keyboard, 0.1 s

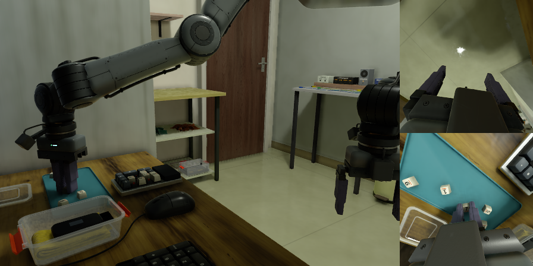R -316 287 645, 0 100 0, 98 0 -21, 17. L 329 288 527, 0 100 0, -97 0 23, 94. Base. Camera 308, 0 24 97, 100 1 0

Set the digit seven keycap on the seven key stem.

R> r4 x5
